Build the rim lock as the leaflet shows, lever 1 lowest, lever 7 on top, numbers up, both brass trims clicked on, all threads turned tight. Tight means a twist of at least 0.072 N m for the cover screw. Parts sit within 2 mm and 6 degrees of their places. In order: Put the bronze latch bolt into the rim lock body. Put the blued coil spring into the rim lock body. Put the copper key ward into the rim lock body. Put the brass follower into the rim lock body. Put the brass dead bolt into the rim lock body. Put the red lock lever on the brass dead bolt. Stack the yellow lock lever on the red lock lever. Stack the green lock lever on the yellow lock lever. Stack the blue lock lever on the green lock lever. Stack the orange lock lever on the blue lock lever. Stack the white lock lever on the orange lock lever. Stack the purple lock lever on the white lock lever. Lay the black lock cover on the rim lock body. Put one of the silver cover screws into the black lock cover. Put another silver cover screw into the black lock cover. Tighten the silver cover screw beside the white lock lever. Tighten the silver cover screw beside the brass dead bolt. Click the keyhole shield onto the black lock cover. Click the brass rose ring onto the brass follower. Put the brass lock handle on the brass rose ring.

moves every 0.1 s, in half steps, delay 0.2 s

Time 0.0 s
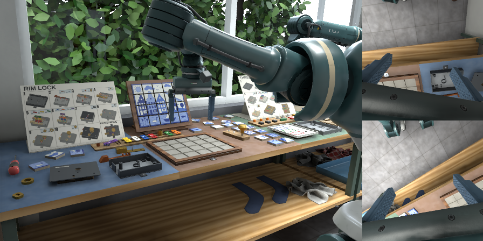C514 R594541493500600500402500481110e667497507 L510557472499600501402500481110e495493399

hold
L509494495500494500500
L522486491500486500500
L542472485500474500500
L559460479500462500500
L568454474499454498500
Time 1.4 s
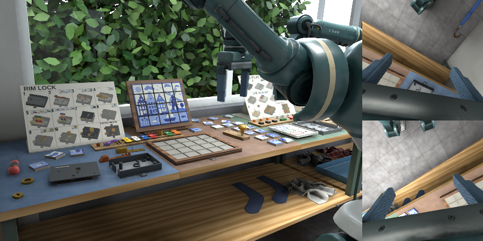C514 R594541493500600500402500481110e667497507 L540537459500600500437500422110e508472393

L500500500
B501502504
B505508515
B510516529
B515523542
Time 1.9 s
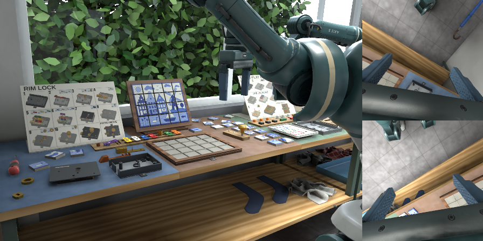C514 R593541493500600500402500480110e664497509 L539537459500600500438500422110e507472391

B518528552
B519532558
B520533561
B520533561
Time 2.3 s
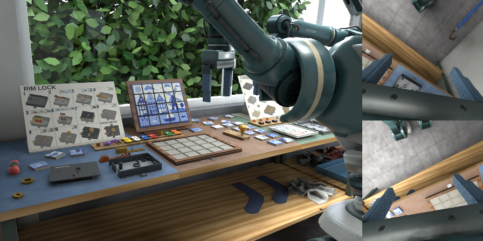C514 R570541493500600499405500467110e636497518 L521537451500600500449500414110e499472378

B518530555
B515525546
B512518536
B507511522
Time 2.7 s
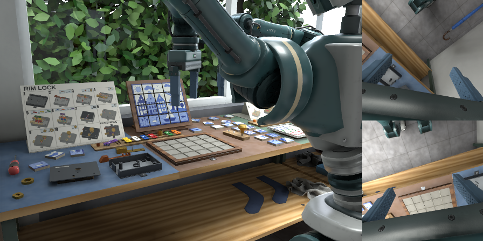C514 R538541486500600500414500450110e603497523 L498537436500600500466500406110e491472362

B504505510
B505504511
B512508524
B520515541
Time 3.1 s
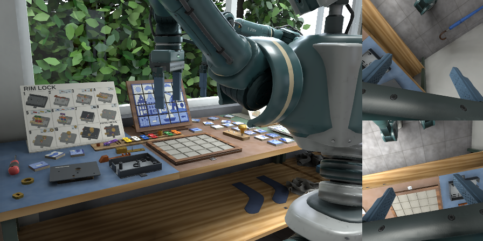C514 R531541484500600500416500445110e593497524 L494537432500600500471500404110e490472358

B527521555
B531525564
B533526567
B532525566
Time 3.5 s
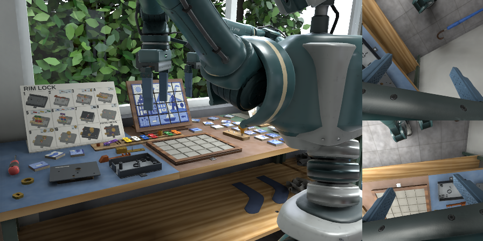C514 R512541479500600500424500435110e564497528 L482537423500600500483500401110e488472347

B529522560
B524518550
B517513536
B509507519
